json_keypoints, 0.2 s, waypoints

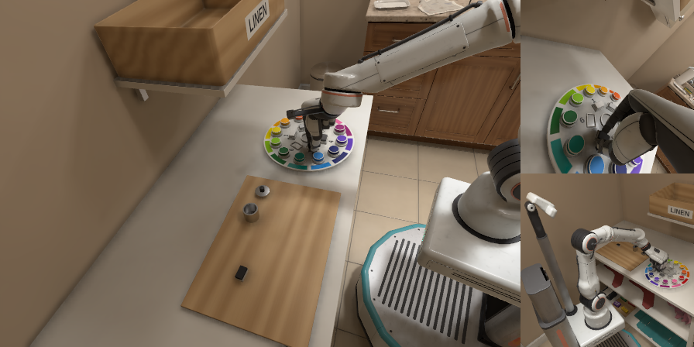R 562 27 834, 1 1 -100, 64 -77 0, 5, tips 22 47 176, 22 82 178, 10 65 89, -14 61 80, -31 59 72. Camera 282 663 1438, 43 -54 -72, -85 -52 -11
{"arm": {"points": [560.7, 25.7, 954.2, 554.1, 37.1, 834.2, 570.2, 17.8, 834.2], "thumb": [22.0, 46.9, 176.4], "index": [22.4, 82.3, 178.2], "middle": [9.6, 64.5, 88.9], "ring": [-14.0, 60.7, 79.5], "little": [-31.0, 59.3, 72.1]}}

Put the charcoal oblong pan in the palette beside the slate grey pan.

{"arm": {"points": [560.9, 25.7, 954.3, 555.0, 36.4, 834.4, 569.7, 18.7, 834.2], "thumb": [22.0, 45.9, 176.4], "index": [22.4, 81.3, 178.2], "middle": [9.5, 64.5, 88.7], "ring": [-14.1, 60.7, 79.5], "little": [-30.2, 58.9, 72.4]}}
